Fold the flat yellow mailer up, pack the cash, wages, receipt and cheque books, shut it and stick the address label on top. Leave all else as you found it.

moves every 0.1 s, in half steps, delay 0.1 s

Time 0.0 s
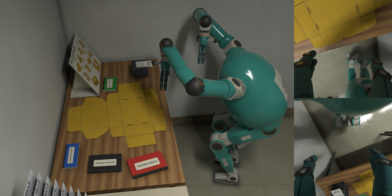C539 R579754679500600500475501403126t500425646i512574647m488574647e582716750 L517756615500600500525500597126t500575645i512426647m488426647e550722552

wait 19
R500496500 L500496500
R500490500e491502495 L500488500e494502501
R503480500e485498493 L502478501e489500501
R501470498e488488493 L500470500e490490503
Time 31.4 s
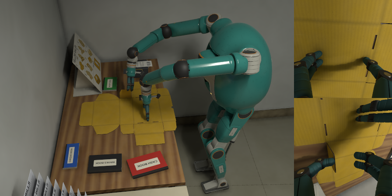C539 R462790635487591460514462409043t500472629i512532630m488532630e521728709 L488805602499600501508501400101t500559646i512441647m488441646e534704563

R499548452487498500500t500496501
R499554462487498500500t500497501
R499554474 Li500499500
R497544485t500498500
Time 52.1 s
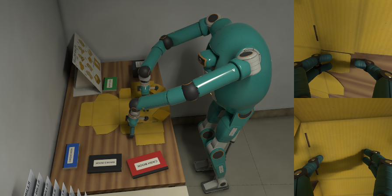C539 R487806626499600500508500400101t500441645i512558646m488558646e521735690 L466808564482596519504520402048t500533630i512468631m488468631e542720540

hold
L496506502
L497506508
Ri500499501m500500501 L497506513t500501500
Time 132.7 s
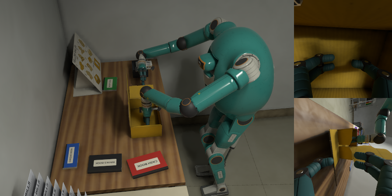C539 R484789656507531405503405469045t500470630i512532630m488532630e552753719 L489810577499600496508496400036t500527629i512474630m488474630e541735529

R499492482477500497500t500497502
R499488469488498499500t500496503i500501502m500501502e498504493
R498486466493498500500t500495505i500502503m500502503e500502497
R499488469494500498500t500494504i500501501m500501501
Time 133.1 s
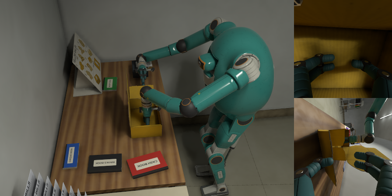C539 R485786651508517402502402483048t500469631i512533632m488533632e551756715 L489810577499600496508496400036t500527629i512474630m488474630e541736528

R499492472t500491508i500504505m500503505 Li500482508
R499494472496500499500i500502503m500502503
R496494472t500488509i500505507m500505507
R499496469t500493505i500501502m500501502
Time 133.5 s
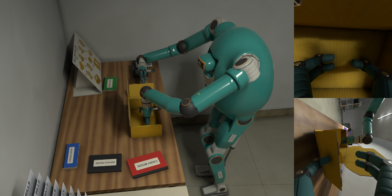C539 R485784646508515401501401485062t500458639i512537637m488537637e552758714 L489810577499600496508496400036t500527629i512474630m488474630e541736528

R499494469t500493505i500505507m500505507
R500492470t500500501i500500501m500500501
R499490469t500503502i500506507m500506507
R498490466t500497502i500507505m500507505
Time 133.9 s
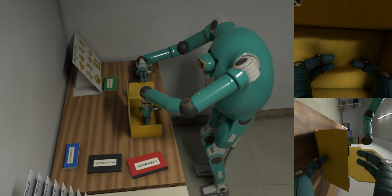C539 R486782639508515401502401485070t500454644i512541642m488541642e552759713 L489810577499600496508496400036t500527629i512474630m488474630e541735528

R499486462496500499500t500498502i500507505m500507505
R500482460t500496501i500505502m500505502
R500484460491500498500t500496501i500504501m500504501
R499490459488500499500i500502500m500502500
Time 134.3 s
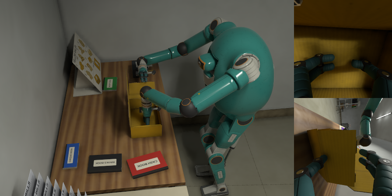C539 R486778632508513401502401487080t500451645i512549647m488549647e552759712 L489810577499600496508496400036t500527629i512474630m488474630e541735528

R499496462484500498500t500492500i500504500m500504500 Lm500485507
R498498466480500497500t500502500i500498500m500498500e499514472
R498510483474500498500t500511494i500489494m500489494e501516466
R495522504470500497500t500514491
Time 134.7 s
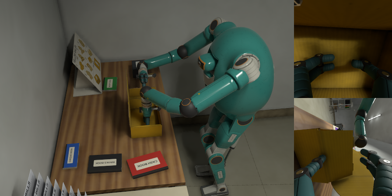C539 R487777625508497400500400503079t500451645i512547646m488547646e552763704 L489810577499600496508496400036t500527629i512474630m488474631e541735529

R495524509472500496500i500487488m500487488
R496520505478500499500t500508491i500488488m500488488
R496516502488500499500t500510491i500489491m500489491
R496514499i500490495m500490495
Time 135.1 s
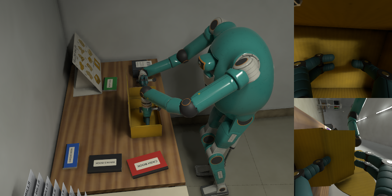C539 R487780626508481402499402519047t500466633i512530632m488530632e550765696 L489810577499600496508496400036t500527629i512474630m488473631e541735529

R495512496i500491498m500491498
R496512495503500500500t500503499i500494499m500494499
R497510490t500503500i500495500m500495500 Lm500486507
R497510488t500506501i500496500m500496500
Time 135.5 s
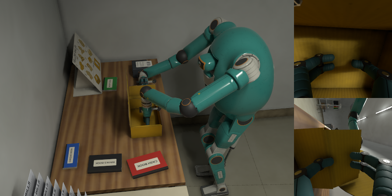C539 R487782625508482402499402518034t500472629i512522630m488522630e550765695 L489810577499600496508496400036t500527629i512474630m488473631e541735529

R497510488503500500500
R497508488t500504500
R497508488504500501500t500503500
R497510488506500499500t500499500i500499500m500499500
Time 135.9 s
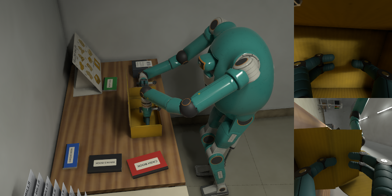C539 R487783623508484402499401516024t500478629i512519630m488519630e550765694 L489810577499600496508496400036t500527629i512474630m488474631e541735529

R497510490506500499500t500502499i500496499m500496499
R497510490t500506497i500493497m500493497
R496510495503500500500t500501501i500501500m500501500
R495508496506500499500t500499503i500503501m500503501 Li500483508
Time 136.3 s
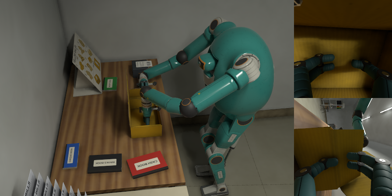C539 R487785621509488401499401512015t500483627i512515629m488515629e550766694 L489810577499600496508496400036t500527629i512474630m488474631e541735529

R497508498506500499500t500496504
R497510498506500499500
R497510498t500497502
R497508498504500501500
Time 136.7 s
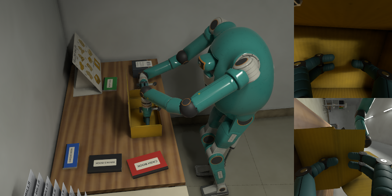C539 R487786620508491401500400509021t500480630i512519630m488519630e550766695 L489810577499600496508496400036t500527629i512474630m488474631e541735529

R497508498506500499500
R496510499506500499500t500498501
hold
hold
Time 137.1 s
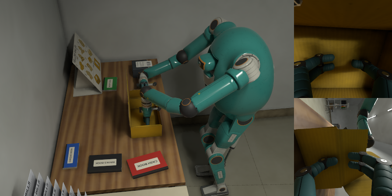C539 R487787620509495400500400505022t500479630i512519630m488519630e550765695 L489810577499600496508496400036t500527629i512474630m488474631e541735529

Rt500499500
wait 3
R494504498
R492506497
Rt500501500
Lm500487507
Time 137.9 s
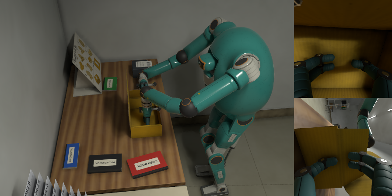C539 R487788620508495400500400505023t500479630i512519630m488519630e550765695 L489810577499600496508496400036t500527629i512474630m488474631e541735529

hold
hold
R496504495524500501500
R496506489548500504500e499478560
R496506489556502505500
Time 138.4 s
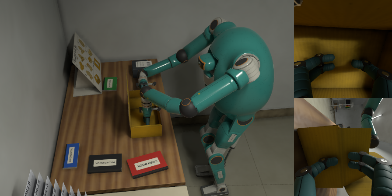C539 R487788619509507401501400493021t500480629i512519630m488519630e550765697 L489810577499600496508496400036t500527629i512474630m488474631e541735529

R499510489558502504500t500499500
R499510489558500504500
R498514486558498504500
R499518484560500503500i500500501m500500501
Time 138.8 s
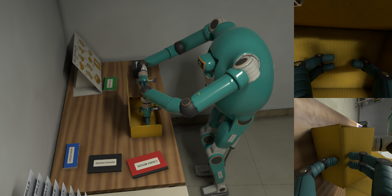C539 R487790617507553415505415448022t500480629i512519629m488519630e543752709 L489810577499600496508496400036t500527629i512474630m488474631e540735529

R501520483563500503500
R501522483560500503500i500500502
R501522483559500502500t500500501i500500502m500500502 Li500482508
R501526486556500503500t500501500i500499500m500499500
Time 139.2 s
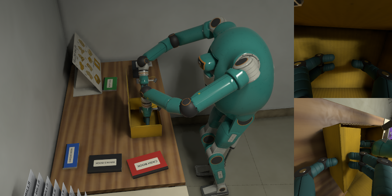C539 R487794616504584447507446416024t500479628i512520631m488520631e532738704 L489810577499600496508496400036t500527629i512474630m488474631e540735529

R500526487553500503500t500504500i500497499m500497499
R500526490549500502500e466464429
R499528492542500502500i500498499m500498499
R498528493533500500500 Lm500486506
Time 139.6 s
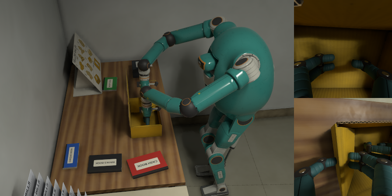C539 R487797616500598479508479402024t500478629i512519630m488519630e525730691 L489810577499600496508496400036t500527629i512474630m488474631e541735529

R499530494526500499500t500505499m500498500
R500528497518498499500t500506498i500498500
R500526497513500500500 Li500482508
R500526497508500499500t500506498m500497500
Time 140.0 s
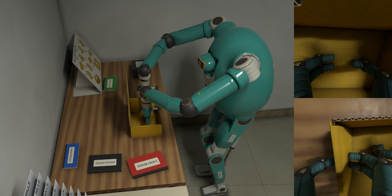C539 R487801616499600493508493401022t500480629i512518629m488518630e523729685 L489810577499600496508496400036t500527629i512474630m488474631e541735529

R500526497504500498500i500497499m500497499
R500526497502500497500i500498499
R500528497502500497500t500506498i500497499m500496499
R500526500t500507498m500496499 Li500482508
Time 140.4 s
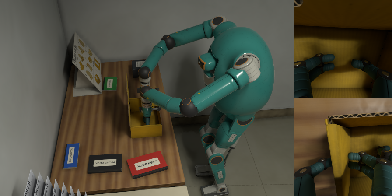C539 R487804616499600496508496400022t500479628i512518629m488519629e524731681 L489810577499600496508496400036t500527629i512474630m488474631e541735529

R499518504t500508497i500496499m500495499
R500514507i500495499
R500514507t500509497m500494498
R500512510i500494498
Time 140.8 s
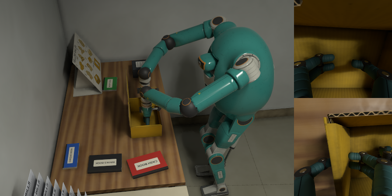C539 R487804617499600496508496400022t500480628i512519629m488519630e524731682 L489810577499600496508496400036t500527629i512474630m488473631e541735529

R499510512t500509496i500493498m500492497
Rt500509496i500492497 Lm500487506
hold
Ri500491497m500490497
Rt500509495m500490496 L502532501
hold
Rt500510495i500490496m500489496
R500510507 Li500482508
